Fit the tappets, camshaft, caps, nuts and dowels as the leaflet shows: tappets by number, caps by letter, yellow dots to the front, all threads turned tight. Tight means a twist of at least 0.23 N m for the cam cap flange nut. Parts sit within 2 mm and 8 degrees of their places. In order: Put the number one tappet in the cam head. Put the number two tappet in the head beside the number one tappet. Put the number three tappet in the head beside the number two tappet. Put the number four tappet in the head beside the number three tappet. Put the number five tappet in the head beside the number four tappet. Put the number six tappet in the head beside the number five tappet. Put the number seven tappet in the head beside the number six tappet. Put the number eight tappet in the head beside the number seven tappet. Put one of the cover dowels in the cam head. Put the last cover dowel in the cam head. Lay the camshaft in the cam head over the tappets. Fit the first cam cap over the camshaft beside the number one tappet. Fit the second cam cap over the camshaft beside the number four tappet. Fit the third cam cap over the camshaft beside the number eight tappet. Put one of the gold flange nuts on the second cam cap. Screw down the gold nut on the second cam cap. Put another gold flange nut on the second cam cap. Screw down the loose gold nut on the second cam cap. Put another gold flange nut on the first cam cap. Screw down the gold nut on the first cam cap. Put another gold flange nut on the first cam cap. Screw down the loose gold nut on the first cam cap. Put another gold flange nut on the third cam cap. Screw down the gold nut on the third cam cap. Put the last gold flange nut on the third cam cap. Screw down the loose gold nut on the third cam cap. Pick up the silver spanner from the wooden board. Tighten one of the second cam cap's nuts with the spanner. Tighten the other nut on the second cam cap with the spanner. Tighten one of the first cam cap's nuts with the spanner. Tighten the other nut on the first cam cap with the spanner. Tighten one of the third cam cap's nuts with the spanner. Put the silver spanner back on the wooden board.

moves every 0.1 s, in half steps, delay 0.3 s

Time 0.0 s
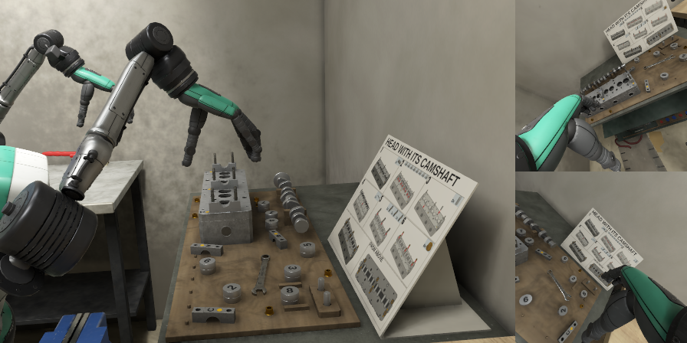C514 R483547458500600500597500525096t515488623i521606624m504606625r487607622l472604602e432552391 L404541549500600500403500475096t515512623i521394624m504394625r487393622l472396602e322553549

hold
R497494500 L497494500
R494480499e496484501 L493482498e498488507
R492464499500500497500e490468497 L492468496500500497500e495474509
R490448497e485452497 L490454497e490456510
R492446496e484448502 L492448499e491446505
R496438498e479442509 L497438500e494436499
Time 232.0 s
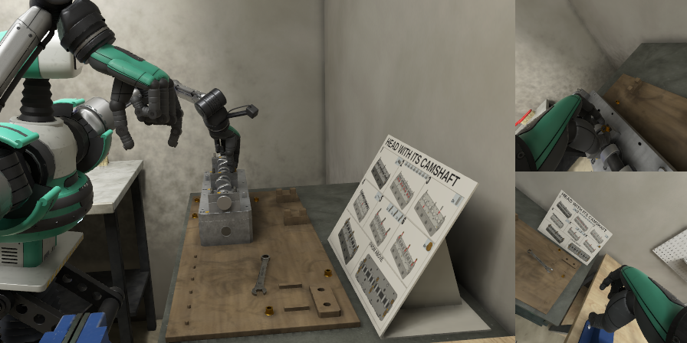C514 R461530420500600500600500507030t515516625i515578626m506544574r490540566l478539559e399544375 L480582578501600504497504400007t516469624i515437626m507458572r490461565l478461559e421522610

Lm499499501
L500498500t500498500i500503500
Lt500495500i501506500
L500500500t500495500m500500501
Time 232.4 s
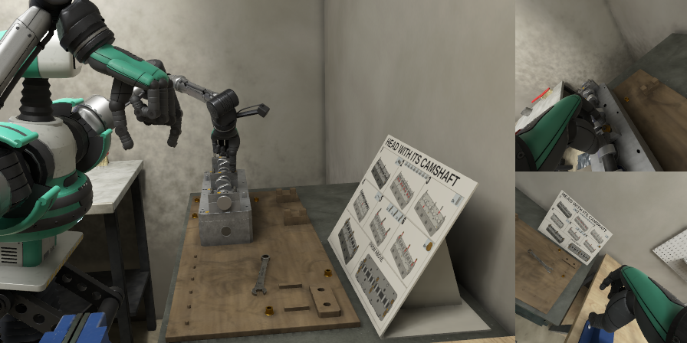C514 R461530420500600500600500507030t515516625i515578626m506544574r490540566l478539559e399544375 L480582578499600505505505400007t515469624i515437626m506457573r490460566l478461559e422521609

L500502500t500495500i501506500
L500504500500506500500t501496498i501505498
L498504501500544500500t501491497i501510496m500500497r500499498l501500498
L500502503500590500500t502487495i502513494r500500497
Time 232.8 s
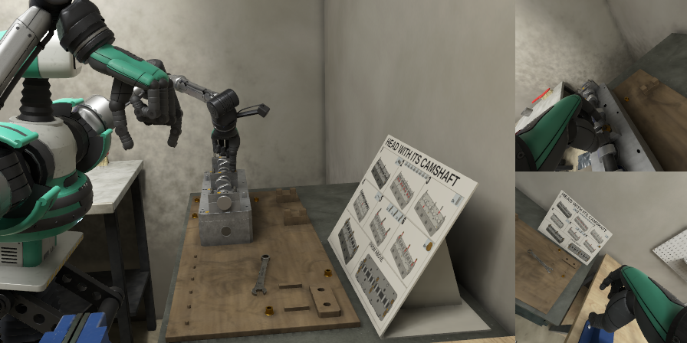C514 R461530420500600500600500507030t515516625i515578626m506544574r490540566l478539559e399544375 L480582578499600505505505400003t515466625i516440626m506457574r490460566l478461559e422521609

L500500503499618498500i502512496m500500497r500500497l501499497e408534571
L498500501499624498500m500500497r500500497
L500500500499626498500m500500497r500500497l501500498
L501500502500626500500i502512496m500500497r500500497l500500498
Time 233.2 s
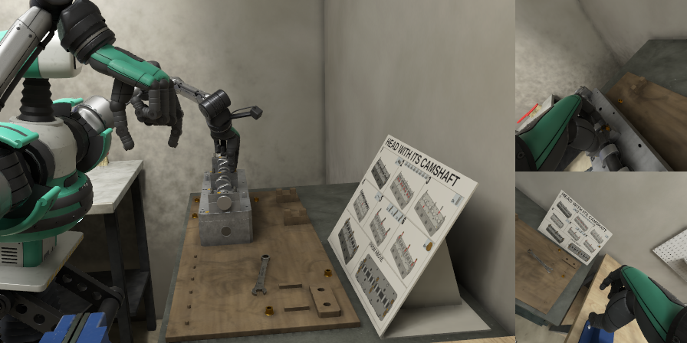C514 R461530420500600500600500507030t515516625i515578626m506544574r490540566l478539559e399544375 L480582578501600505465505407001t515465624i516442625m506456572r490460564l479461557e412525618

L501500502500620500500
L501500502499614498500m500500497r500499497l500500498
L501500502497610500500
L501500502497606500500m500500497r500499498l500499498
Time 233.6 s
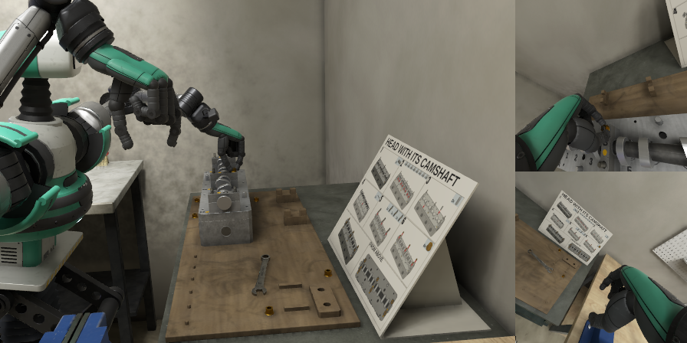C514 R461530420500600500600500507030t515516625i515578626m506544574r490540566l478539559e399544375 L480582578504600502403504477001t516465624i516442625m506456568r490460560l479460554e391541629

L501500502497604500500
L500498500497604500500t500488496m500500497r499499498
L500498500497606500500
L502500499497612500500t498488496m500499498r500499499l500499499
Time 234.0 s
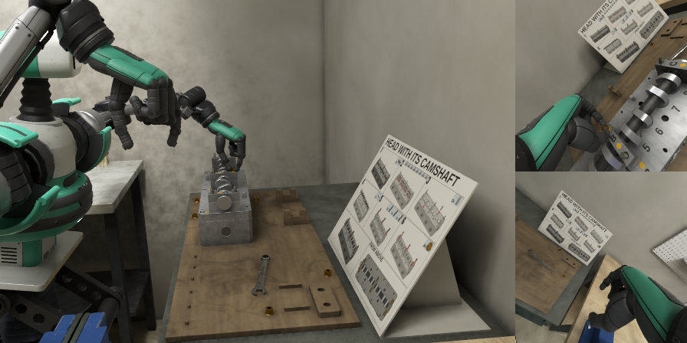C514 R461530420500600500600500507030t515516625i515578626m506544574r490540566l478539559e399544375 L480582578504600499409504541001t517465624i516442625m506456565r490459557l478460552e384548630

L502500499498620501500
L502498499498626501500e611456464
L500498497498624501500
L502498499497588500500
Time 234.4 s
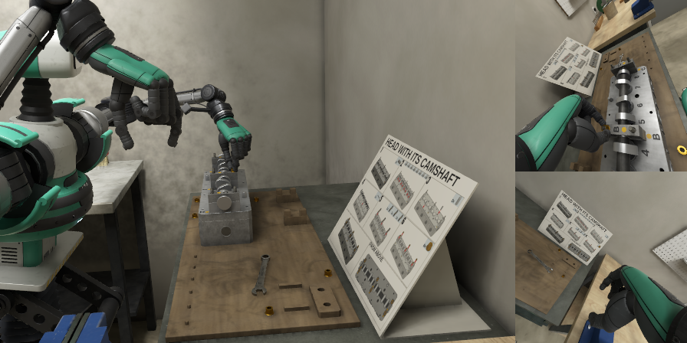C514 R461530420500600500600500507030t515516625i515578626m506544574r490540566l478539559e399544375 L480582578502600496462505592001t517465624i516442625m506455563r490458556l478458551e396541628

L503498498500540500500t495489497
hold
hold
Lt494491497i501509497
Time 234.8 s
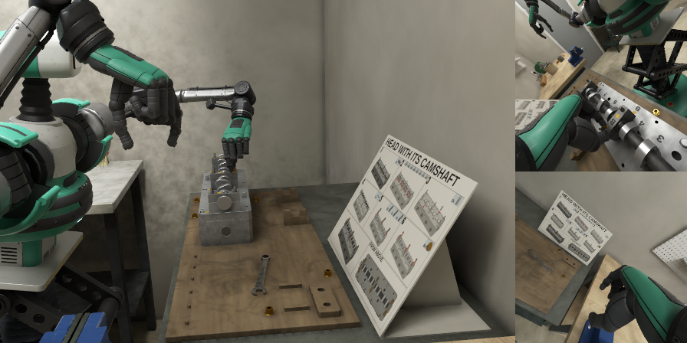C514 R461530420500600500600500507030t515516625i515578626m506544574r490540566l478539559e399544375 L479582578498600494531506595000t520464624i516443625m506455562r490458556l478458551e412537622

L504498499t498496499i501504499
L504496499t500501500i500499500
L504494499t500501500i500499500
L504486502500498500500t499502500i500498500
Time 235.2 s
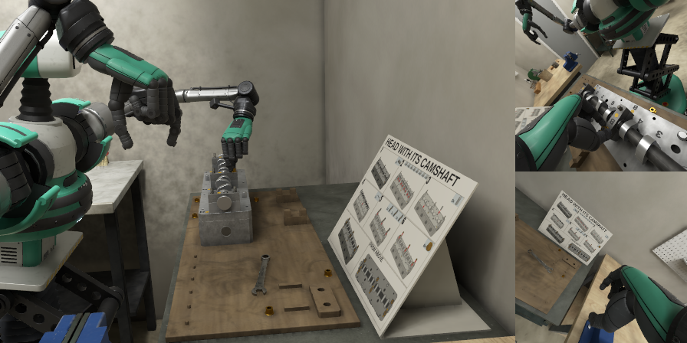C514 R461530420500600500600500507030t515516625i515578626m506544574r490540566l478539559e399544375 L479582578498600495532506594000t520465624i516443625m506455562r490458556l478458551e412537621

L505478506501494502500t499502500i500498500
L509474518503484508500t499504500i499495500m500500501
L516478533504470512500t497503500m500500502r500502503l500500503e502486496
L524492550503456520500t496502500i499496500m500501507r500502506l501502505
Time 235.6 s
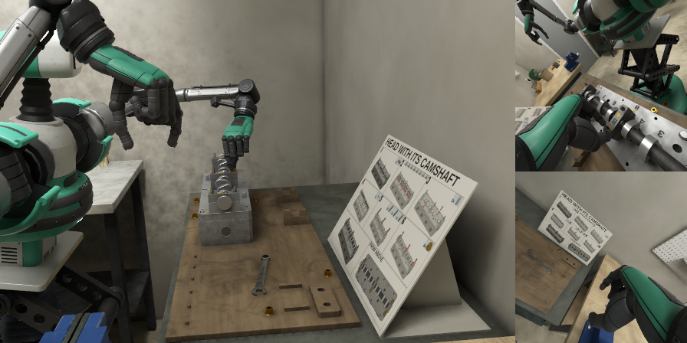C514 R461530420500600500600500507030t515516625i515578626m506544574r490540566l478539559e399544375 L480580578498600495531506595004t520467625i517441625m506455562r490458556l478458551e412536621

L531508562502446526500m500501505l500501503
L535528571501440527500t498501500m500501507l501502504
L536538576499436528500m500500505r500500502l501501504
L536544579495434529500t499501500m500500505r500500502l501501503
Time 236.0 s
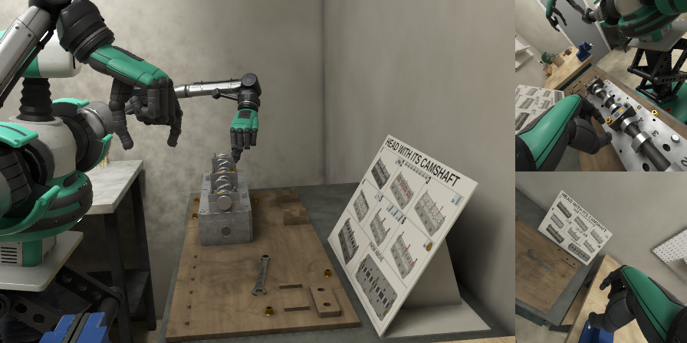C514 R461530420500600500600500507030t515516625i515578626m506544574r490540566l478539559e399544375 L484578587486599494503506600009t517470625i516435625m506456568r490460561l478460555e414535620

L533548575491436527500r500500502l500500502e518538497
L529558566492446522500r500500502e518546497
L523568556492456516500r500500502e513552497
L517574538493470511500e511548494
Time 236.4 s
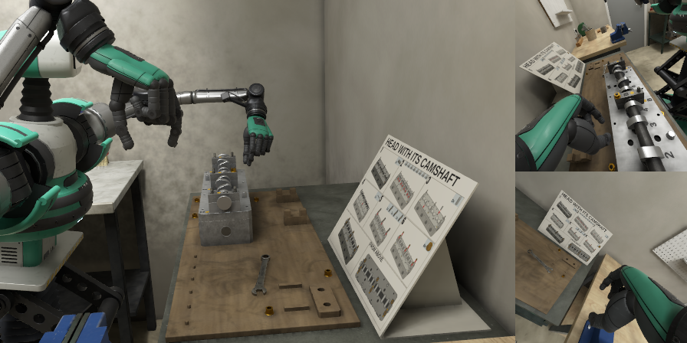C514 R461530420500600500600500507030t515516625i515578626m506544574r490540566l478539559e399544375 L491586602471594481458505591010t516471625i516435625m506457574r490460564l479461559e417540619

L507574522496482505500e509542498
L502556509500492503500
L500538503
L500518500
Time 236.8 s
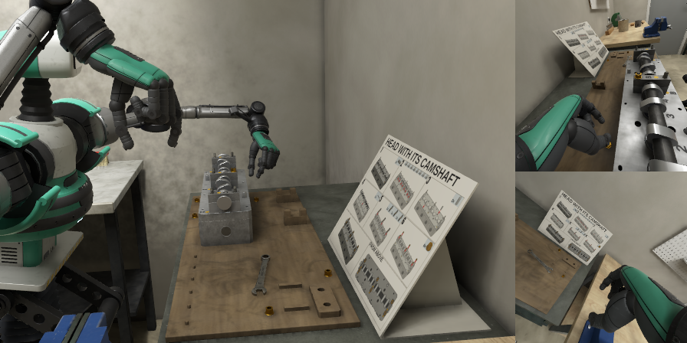C514 R461530420500600500600500507030t515516625i515578626m506544574r490540566l478539559e399544375 L495602610468590469437504578010t515471625i516435625m506457574r490460566l479461559e420550618

hold
L500502500e498510501
hold
L500500500
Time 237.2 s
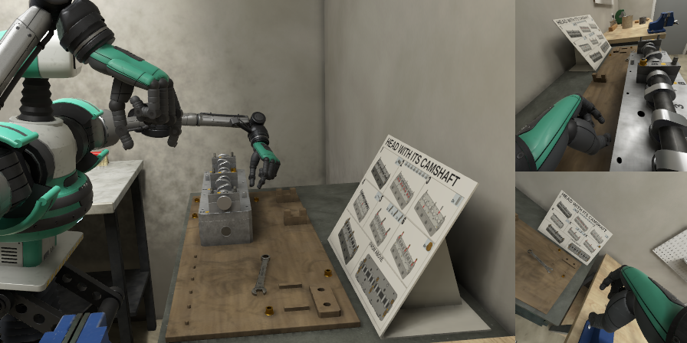C514 R461530420500600500600500507030t515516625i515578626m506544574r490540566l478539559e399544375 L495605611468590469437504577010t515471625i516435625m506457574r490460566l479461559e420552618

hold
hold
hold
L500514500
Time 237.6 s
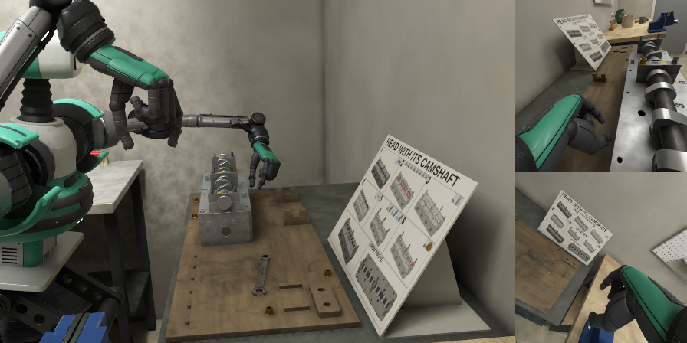C514 R461530420500600500600500507030t515516625i515578626m506544574r490540566l478539559e399544375 L495605611468590469437504577010t515471625i516435625m506457574r490460566l479461559e420553618

L500528500499500498500
L500536500
L500536500
L500532500
L500524500
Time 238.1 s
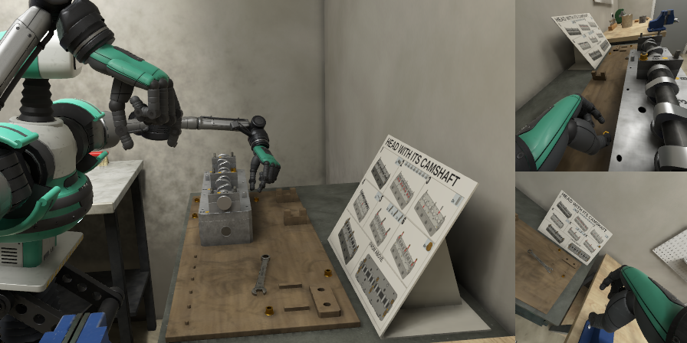C514 R461530420500600500600500507030t515516625i515578626m506544574r490540566l478539559e399544375 L495610611469590469437505577010t515471625i516435625m506457574r490460566l479461559e421555618

L500514500
L500508500
L500506500
hold
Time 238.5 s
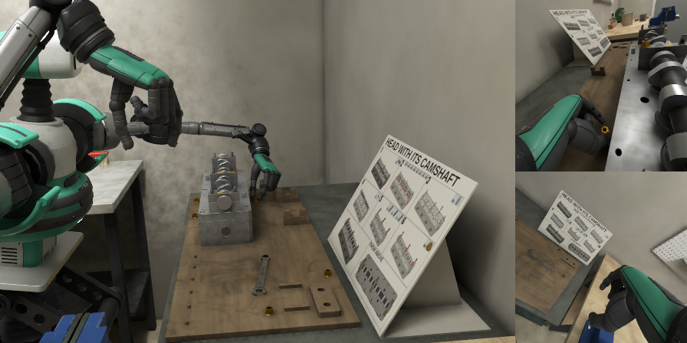C514 R461530420500600500600500507030t515516625i515578626m506544574r490540566l478539559e399544375 L495615611469590469437505577010t515471625i516435625m506457574r490460566l479461559e422558617

L499506498
Lt499500500
Lt498500500
hold
hold
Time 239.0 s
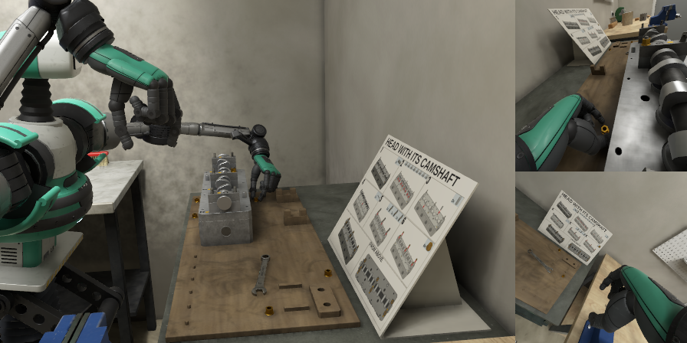C514 R461530420500600500600500507030t515516625i515578626m506544574r490540566l478539559e399544375 L495615611469590469437505577010t516471625i516435625m506457574r490460566l479461559e422558617

L500504500t499495500i500505500
L500502500
Lt499494500i500505500
Lt499493499i500505500
L500502497t499492499i501505500
Lt499494499i501506500
Lt500493498i501505498
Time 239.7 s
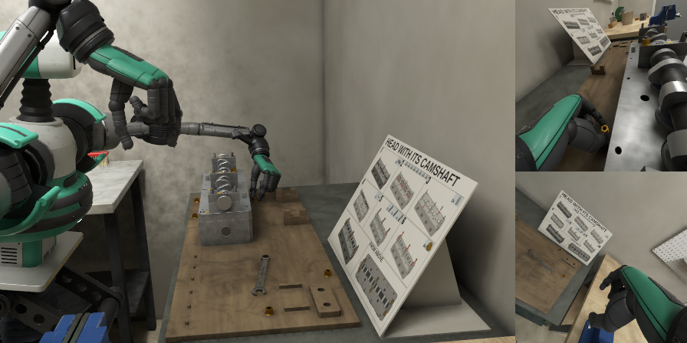C514 R461530420500600500600500507030t515516625i515578626m506544574r490540566l478539559e399544375 L495615611469590469437504577004t516468625i516441626m506457574r490460566l479461559e422558617

L499500498t500488496i501509496m500500497r500500498l500500498
L499486498t501484494i502512494r500500497l501500497
L500466500t501487496i502510496m500500497
L500438500t501493498i501507498m500500497r500500497l501499497
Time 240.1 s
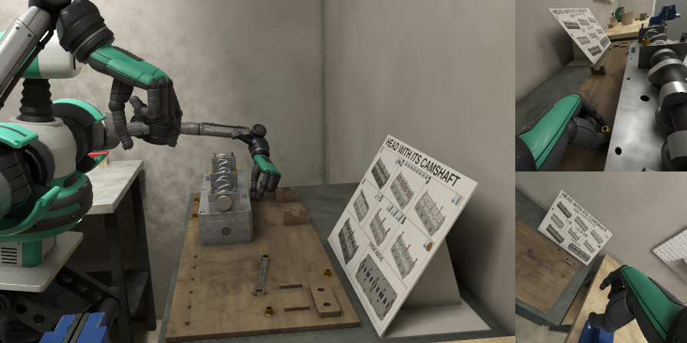C514 R461530420500600500600500507030t515516625i515578626m506544574r490540566l478539559e399544375 L495615611469590469437505577003t516467625i516443626m506457574r490460566l479461559e422558617

L498416497500498500500t501494498i501506498m500500497r500500497
L490400490500492500500m500500497l500500498
L478396479500482500500i501507498m500500497r500499498l500500498
L462402464500470500500
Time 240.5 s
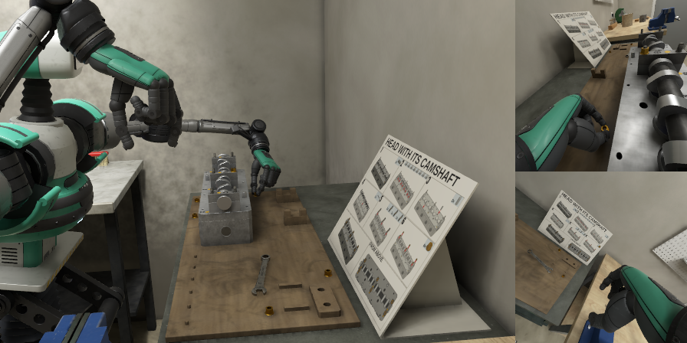C514 R461530420500600500600500507030t515516625i515578626m506544574r490540566l478539559e399544375 L495607611469590469437505577001t515465624i516442626m506456570r490460562l479460556e419554619

L450414448498458501500t501492498i501508497m500500498l500499499
L438430437498448501500t502490498i502510497m500499498r499499498l500499499
L431444427498442501500t502489497i502511496m500499498l500499499
L425460419498436501500t502487496i502512496m500499498r500499498l500499498
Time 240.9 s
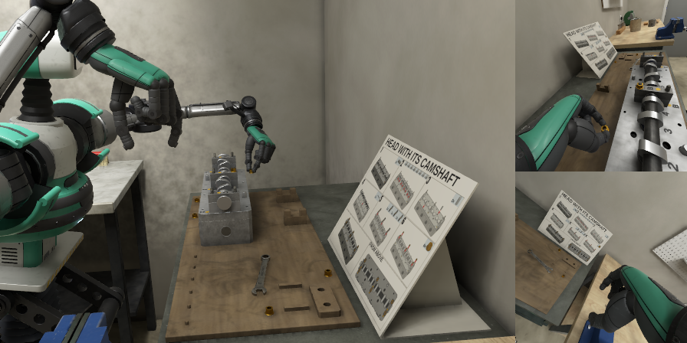C514 R461530420500600500600500507030t515516625i515578626m506544574r490540566l478539559e399544375 L490587605474590465426504567002t515466624i516442626m507456566r491459559l479460553e401549627

L421474415497434500500t502486495i502513495m500500498r500499498
L429486421499440498500t502487496
L443496433499452498500
L463506455498470501500
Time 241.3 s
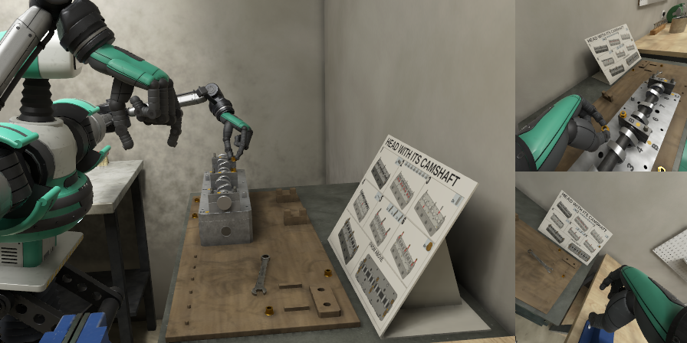C514 R461530420500600500600500507030t515516625i515578626m506544574r490540566l478539559e399544375 L474576588494590457403505525002t516465624i517442625m507455564r490458557l478458551e373551630

L479514476498486504500
L491512492498494504500t502488496i501512496
L496504498t502492498i500508498
L500498500t502494498i500506498m500500501
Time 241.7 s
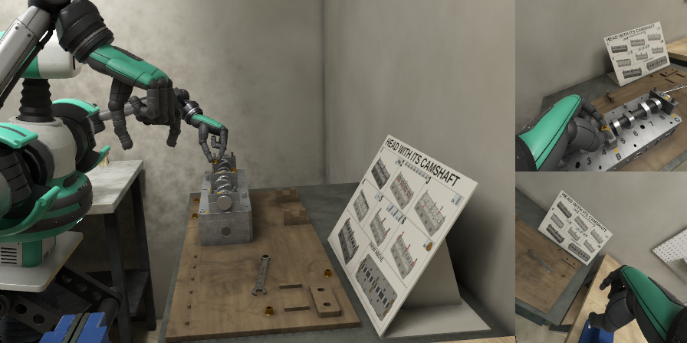C514 R461530420500600500600500507030t515516625i515578626m506544574r490540566l478539559e399544375 L466576578505590456400505501001t516465624i517443625m507455563r490458556l478458551e361552629

L503496500r500500501l500501501
Lm500500502r500500502l500501502
L502500499
hold
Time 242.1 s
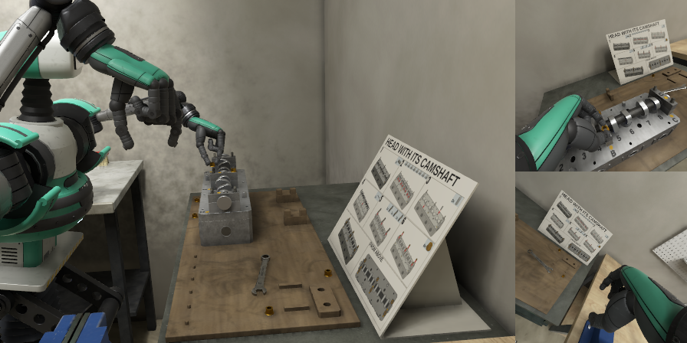C514 R461530420500600500600500507030t515516625i515578626m506544574r490540566l478539559e399544375 L466577578504590456400504499002t517466624i516442626m507455564r490458556l478458551e361552628

L500500500
hold
L500502500
L500504500
L500506500
L500504500500500497500
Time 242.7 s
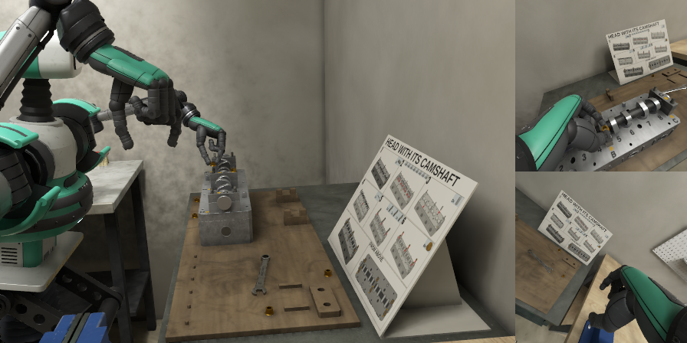C514 R461530420500600500600500507030t515516625i515578626m506544574r490540566l478539559e399544375 L466577578504590456400504500002t517466624i516442625m507455565r490458558l478459553e362552629

L499504498500498497500e494506499
L499504498500494500500e497508500
L500502500500498500500
L500504500500508500500
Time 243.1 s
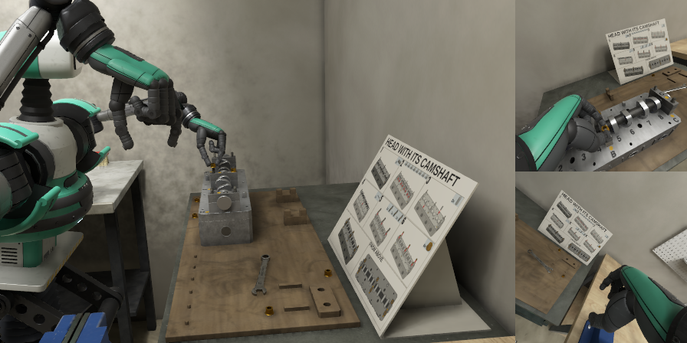C514 R461530420500600500600500507030t515516625i515578626m506544574r490540566l478539559e399544375 L466578578505590456400505499002t517466624i516442625m507455565r490458558l478459553e361552628

L500504500
L500506500500502500500
L500506500500496500500t500494499m500500501
hold
